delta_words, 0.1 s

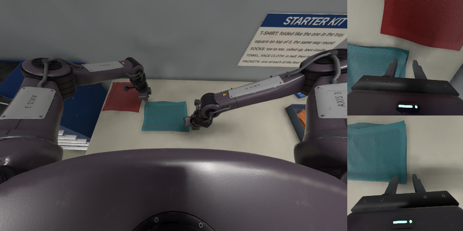R 99 630 269, -9 94 32, 99 6 11, 39. L -181 659 456, 3 100 7, -7 -6 100, 42. Base. Head 0 63. Camera 712, 0 89 45, 100 0 0

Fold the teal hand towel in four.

R down 2 near 4 tipaway 0 L right 9 up 15 near 5 tipaway 1 cw 7 B500500500 E500500
